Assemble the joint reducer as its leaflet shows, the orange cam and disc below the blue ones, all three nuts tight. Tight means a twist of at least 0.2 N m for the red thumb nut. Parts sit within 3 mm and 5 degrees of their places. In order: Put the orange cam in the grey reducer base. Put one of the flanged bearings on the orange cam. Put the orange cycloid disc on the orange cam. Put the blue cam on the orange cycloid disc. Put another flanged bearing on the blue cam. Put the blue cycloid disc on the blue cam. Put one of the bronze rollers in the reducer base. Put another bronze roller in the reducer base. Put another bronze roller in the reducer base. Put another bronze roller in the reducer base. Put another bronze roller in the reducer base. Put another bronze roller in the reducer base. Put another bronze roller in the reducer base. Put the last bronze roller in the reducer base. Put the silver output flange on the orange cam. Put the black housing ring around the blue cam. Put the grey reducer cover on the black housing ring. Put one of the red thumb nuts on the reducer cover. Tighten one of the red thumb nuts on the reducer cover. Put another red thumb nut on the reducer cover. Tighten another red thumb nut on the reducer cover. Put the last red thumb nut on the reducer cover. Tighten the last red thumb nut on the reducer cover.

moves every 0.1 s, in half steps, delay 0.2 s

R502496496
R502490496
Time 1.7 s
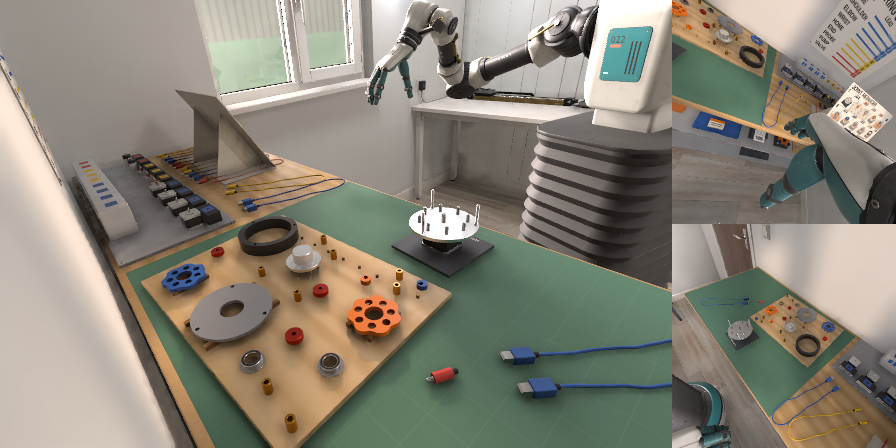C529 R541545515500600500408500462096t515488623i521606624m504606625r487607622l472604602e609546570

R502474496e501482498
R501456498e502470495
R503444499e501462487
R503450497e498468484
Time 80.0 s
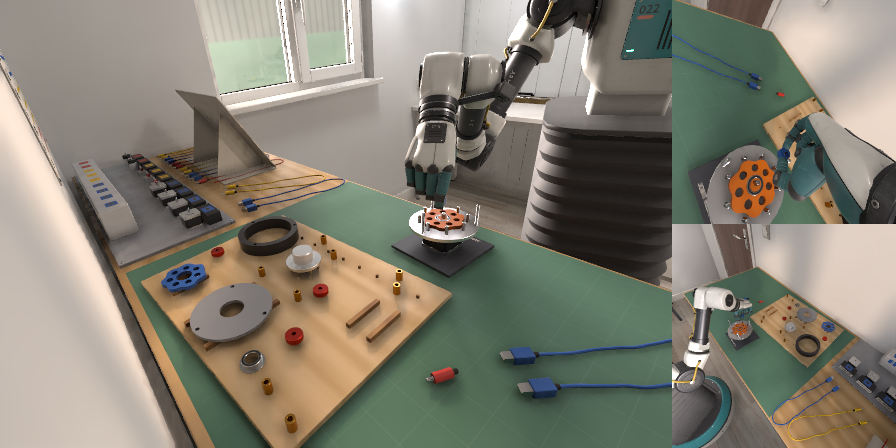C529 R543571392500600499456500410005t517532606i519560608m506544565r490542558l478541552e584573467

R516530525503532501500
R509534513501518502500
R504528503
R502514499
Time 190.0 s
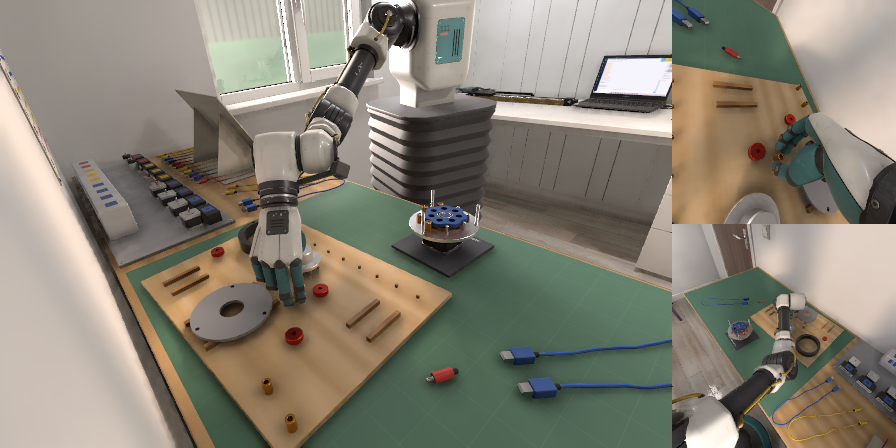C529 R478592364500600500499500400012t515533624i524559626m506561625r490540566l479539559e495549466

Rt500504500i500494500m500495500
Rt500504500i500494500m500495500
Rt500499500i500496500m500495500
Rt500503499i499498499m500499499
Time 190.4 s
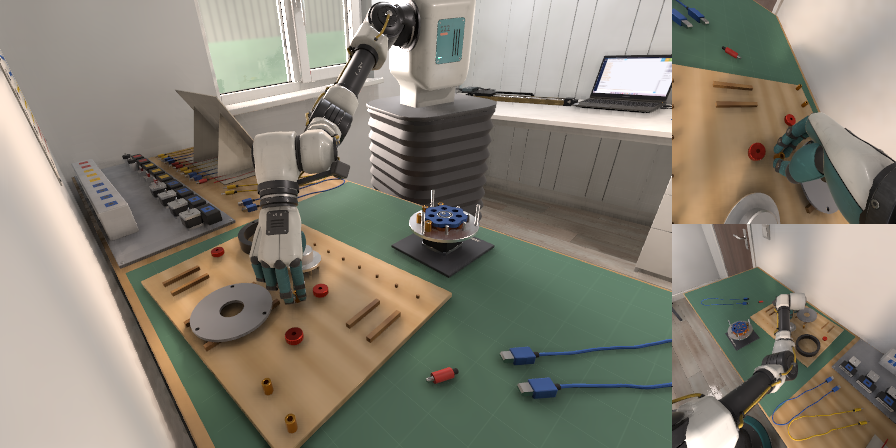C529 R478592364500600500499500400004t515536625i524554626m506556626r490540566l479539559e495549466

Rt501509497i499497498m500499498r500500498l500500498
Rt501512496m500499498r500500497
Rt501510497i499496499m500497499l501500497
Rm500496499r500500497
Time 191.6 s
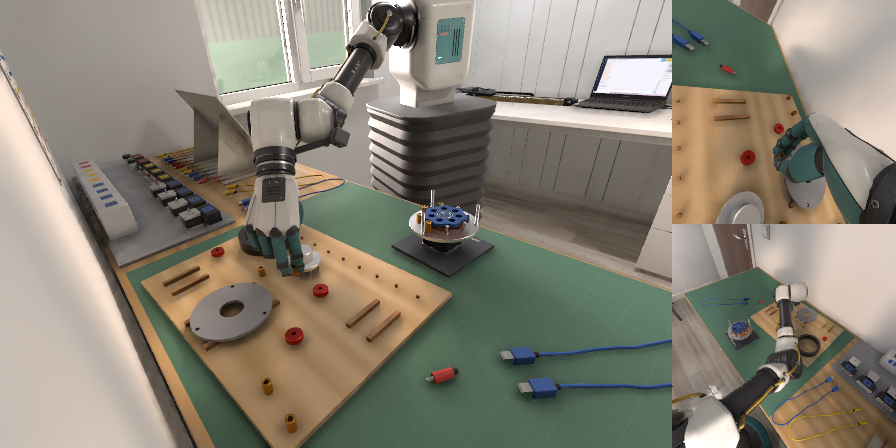C529 R483574366500600500499500400002t515538624i524552625m507556625r491540558l479540553e491547467

R596466551
R602478553
R601482550r500501499
R601486550
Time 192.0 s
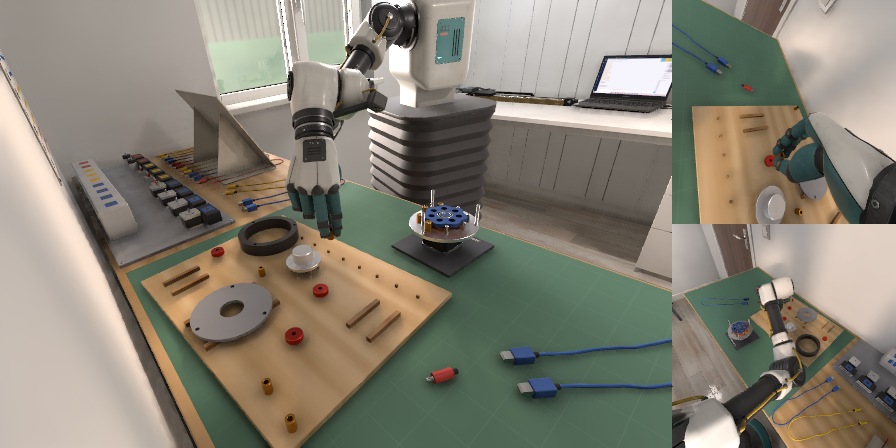C529 R499568375499600499498499400002t515538624i524552625m507556625r490541557l478541551e490552473

R603486551
R602486553r500502499
R603486551
R603486551
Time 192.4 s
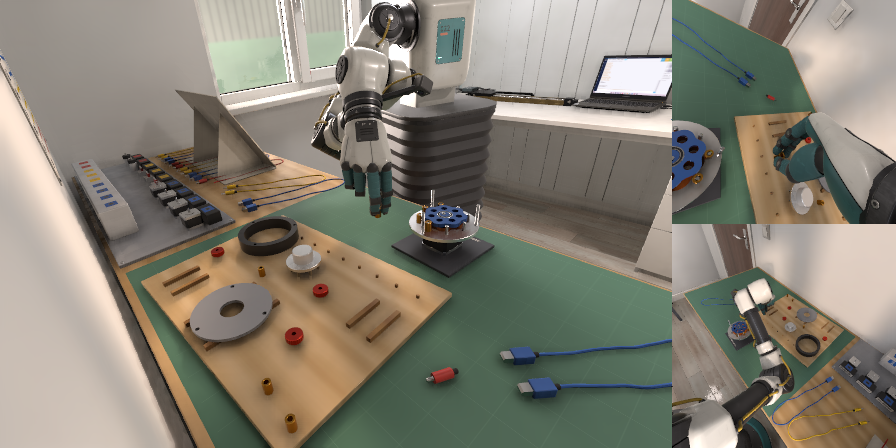C529 R522565387500600499498499400002t515538624i524552625m507556625r490542556l478541551e502561474

R603488551
R601490550
R593494548
R586504545500502500500
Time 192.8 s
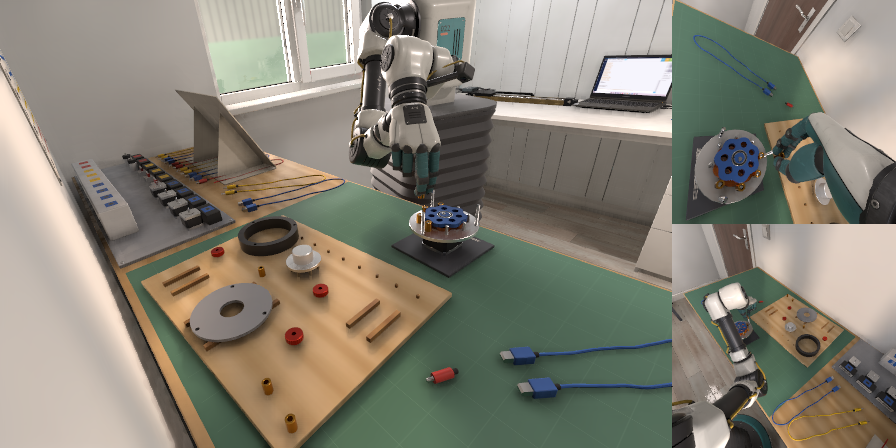C529 R540563396500600500498500400002t516538624i524552625m507556625r490543556l478541551e528570476

R570518537
R548532525
R527538514
R511536506
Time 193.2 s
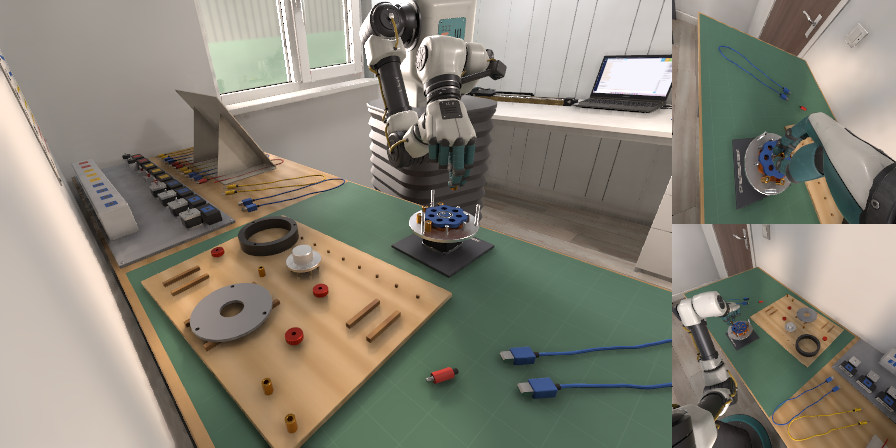C529 R555568403500600499497499400002t516538624i524552625m507556625r490543556l478541551e549574483

R503526503
hold
hold
hold
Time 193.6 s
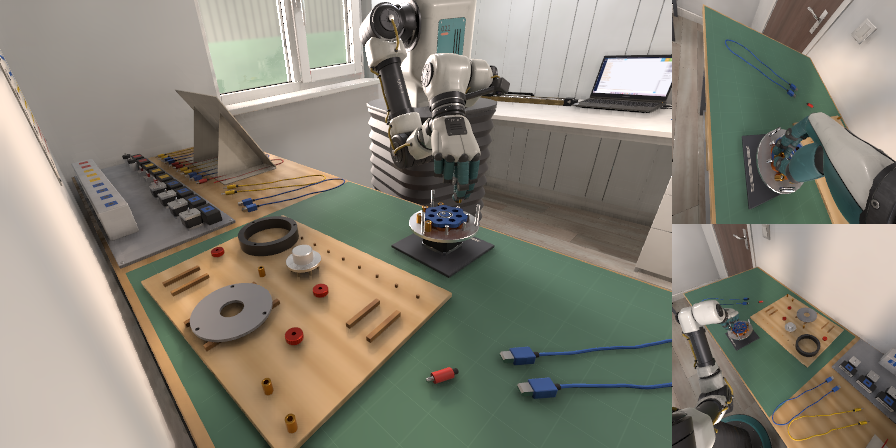C529 R555573403500600500497500400002t516538624i524552625m507556625r490543556l478541551e550576487

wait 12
R501500503
R502504505
R502508505
R502506505
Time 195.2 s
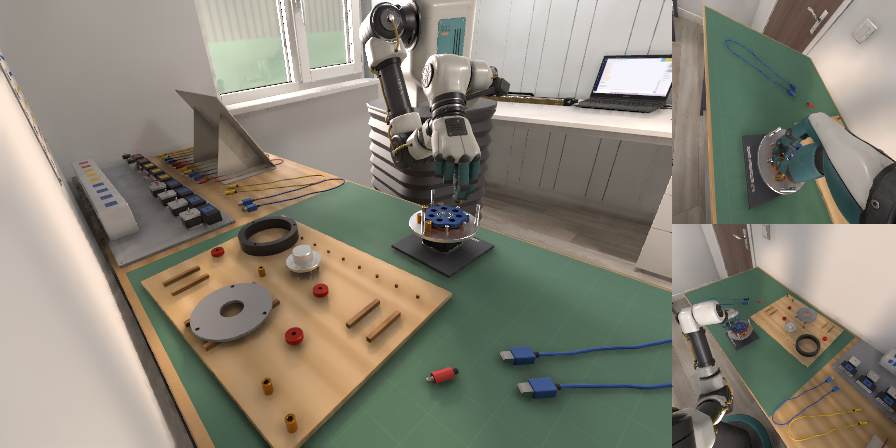C529 R555573403500600500497500400002t516538624i524552625m507556625r490543556l478541551e550576488

R503506503
hold
R501502503
R501502503
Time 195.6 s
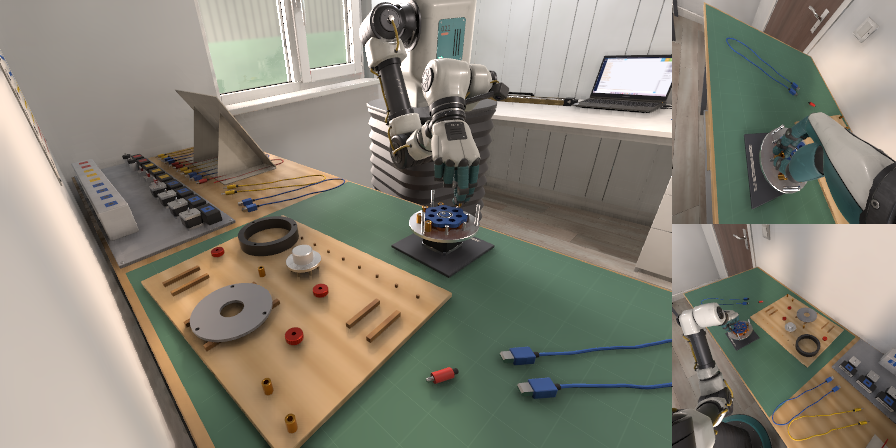C529 R556575404500600500497500400002t516538624i524552625m507556625r490543556l478541551e550577489

R501504503
hold
R501500503
hold
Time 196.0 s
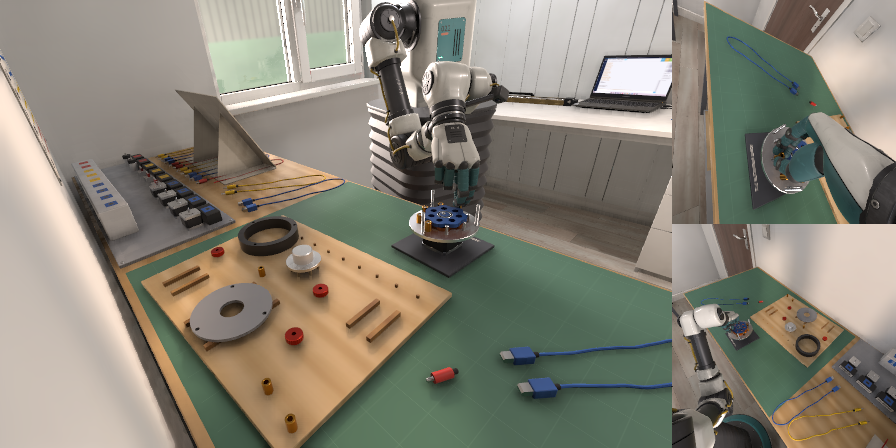C529 R556576404500600500497500400002t516538624i524552625m507556625r490543556l478541551e549577490

R501498503
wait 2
Rt501506498
Rt500502499i499499499m500498499
Rt500499500i500501500m500501500
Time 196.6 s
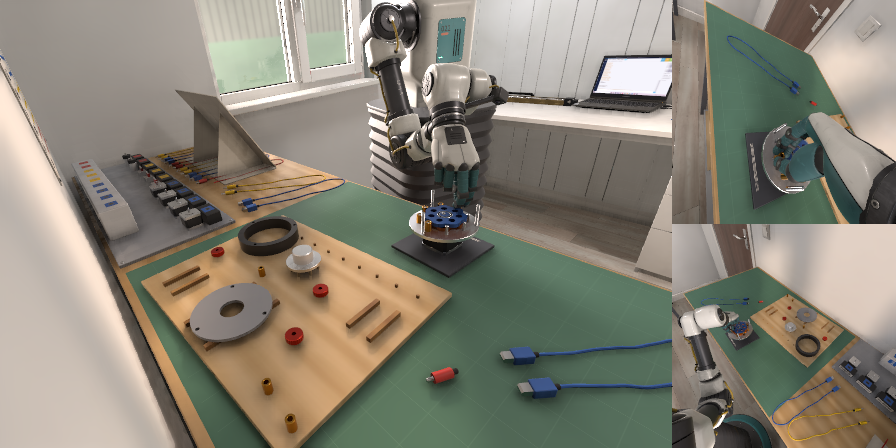C529 R556577404500600500497500400002t516538624i524552625m507556625r490543556l478541551e549577490

Rt500497500i500503500m500503500
Rt500495500i500505500m500505500
Rt500490500i501514500m500510500r500499502l501498502
Rt500493500i500512500m500507500r500498506l500498505
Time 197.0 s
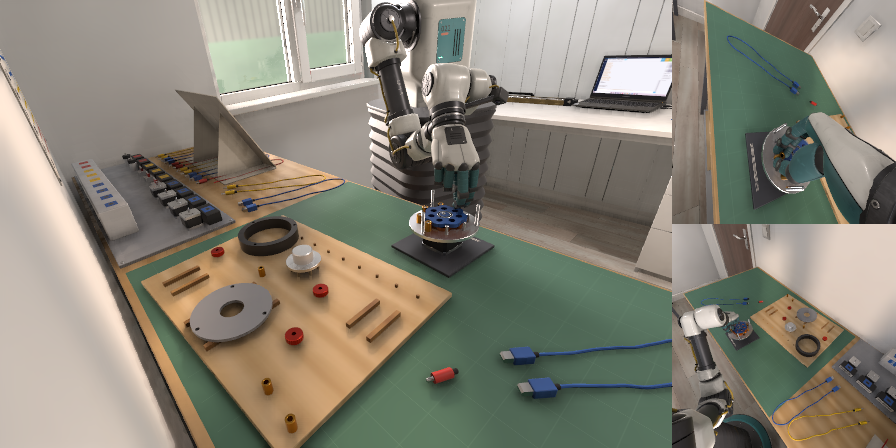C529 R556577404500600500497500400008t516534624i524555625m507559625r490543556l478541551e549577490

Ri499507500r500498504l500499504
Rr500497504l500499503
Rr500498504l500500502
R501494503
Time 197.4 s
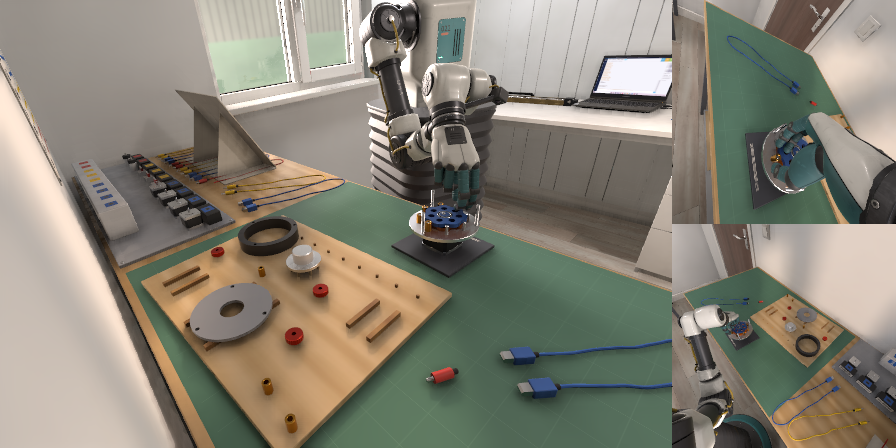C529 R556577404500600500497500400024t515528624i524566625m507566625r490541561l478539555e549577490

R501476503l501500502
R499454502500504500500r500501502
R480440497500516500500l500500502
R456440492500528500500l500500502
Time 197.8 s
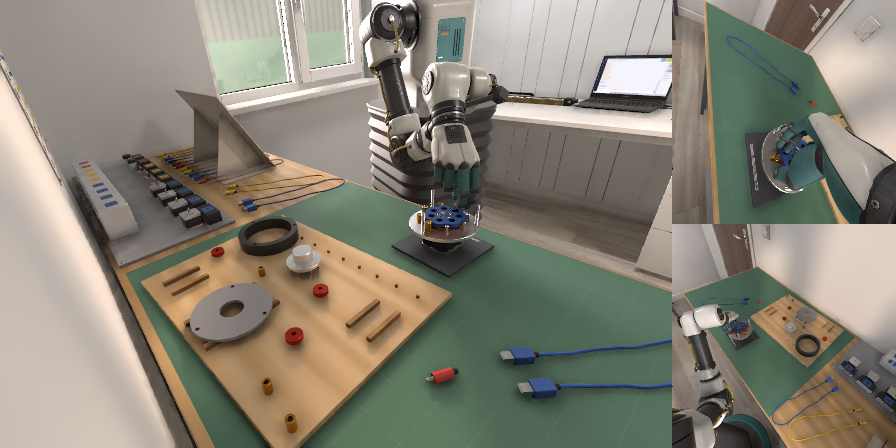C529 R555574404500600500497500400024t515527624i524566625m507566625r490539564l479539557e550576488

R430456487500536500500
R410478483502538501500
R400496482502540501500
R400506482500540500500
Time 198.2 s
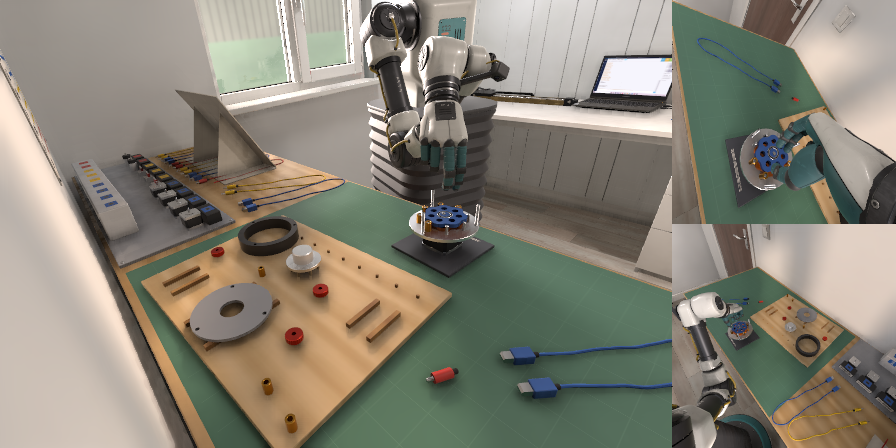C529 R542564401500600500473500404024t516527624i524566625m507566625r490540566l479539559e540573479

R402510483499540502500
R404510481499538502500
R403512481499538502500
R402512483500540500500
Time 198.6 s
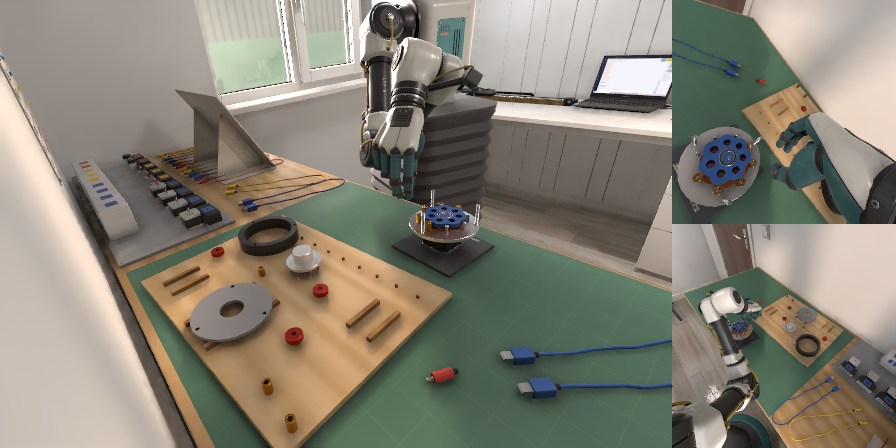C529 R522567396500600500448500415024t516527624i524566625m507566625r490540566l479539559e521570477

R404512483498540499500
R402514483497540501500
R404516481499538502500
R404514481499538502500
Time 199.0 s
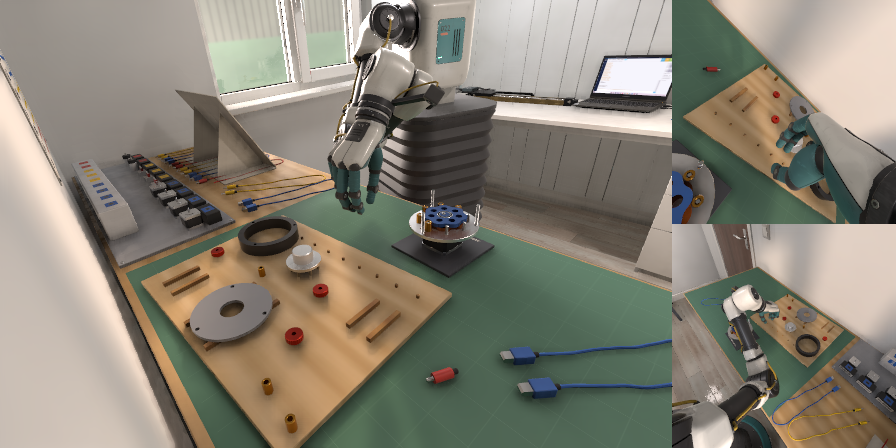C529 R504570392501600500428501430024t516527624i524566625m507566625r490540566l479539559e505564476

R404514481499538502500
R402514483499540502500
R408514483500538500500
R416512486500534500500
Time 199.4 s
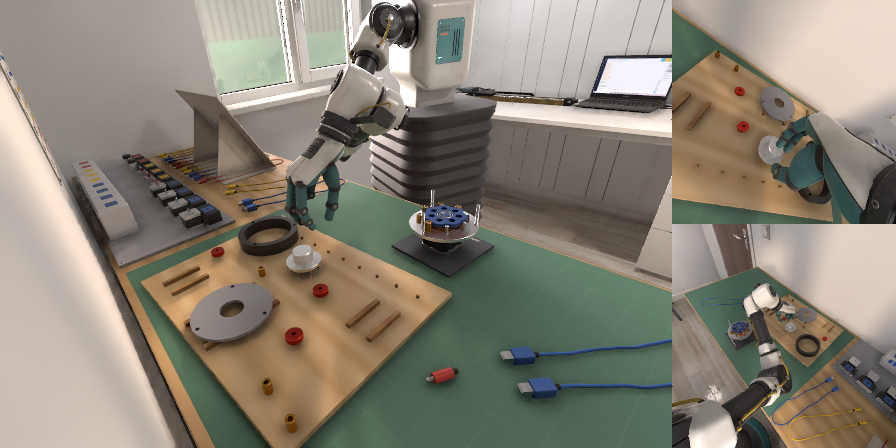C529 R483574388500600500412500453024t516527624i524566625m507566625r490540566l479539559e498558473

R426510485499530502500
R438508490499526502500
R454506491499520502500
R465502496499514502500
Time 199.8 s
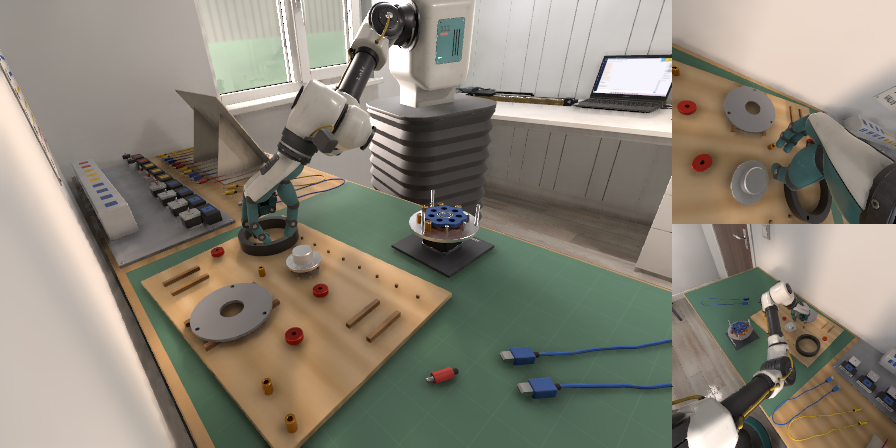C529 R466577384501600501403501475024t516527624i524566625m507566625r490540566l479539559e497552467

R481500499499508502500
hold
hold
hold
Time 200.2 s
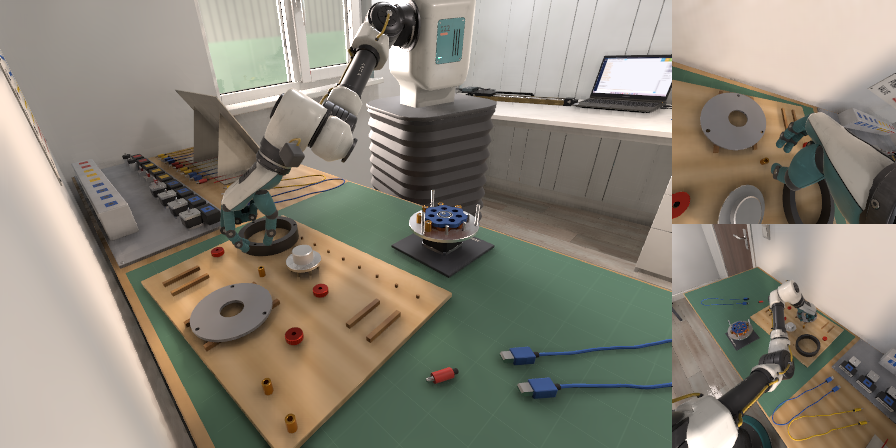C529 R459578383500600501401500484024t516527624i524566625m507566625r490540566l479539559e498550465

hold
hold
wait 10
R501514503
R501534503
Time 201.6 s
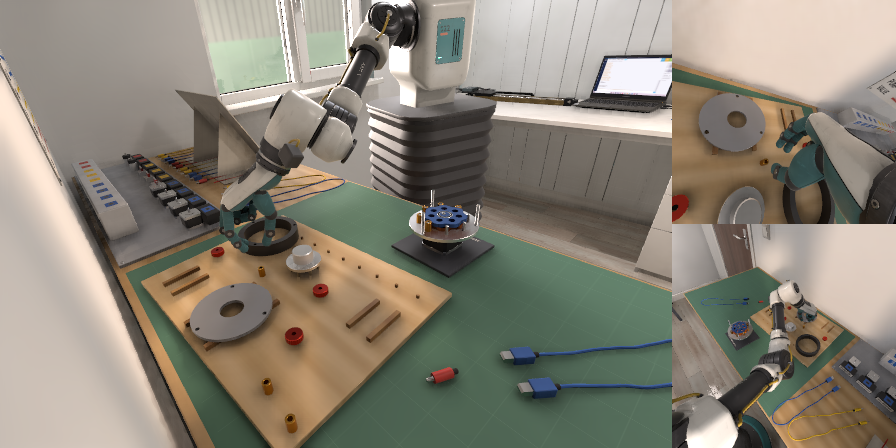C529 R460578383500600500401500484024t516527624i524566625m507566625r490540566l479539559e498550465

R501542503
R501538503
R503530503
R503526503
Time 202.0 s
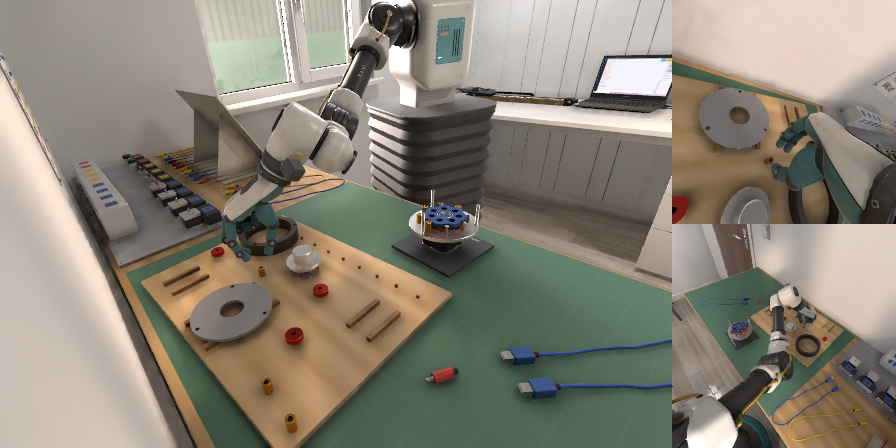C529 R460586383500600500401500484024t516527624i524566625m507566625r490540566l479539559e499552466

R501518503
R501514503
R501506503
hold
